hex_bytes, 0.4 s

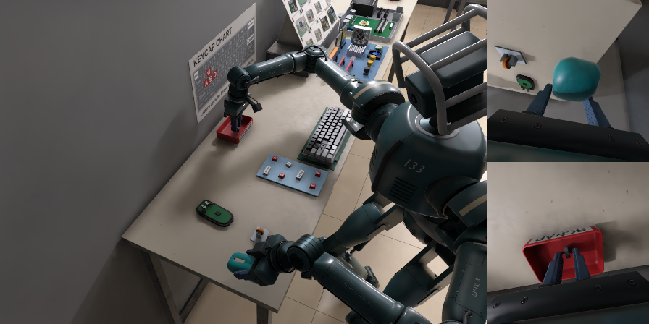R -53 884 1077, -9 99 5, -45 1 -89, 20. L -19 846 495, -61 73 32, -45 1 -89, 57. Base. Camera 916, -2 70 71, 100 3 0

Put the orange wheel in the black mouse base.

83287E637800800800D1C80080080080080080090B800800800
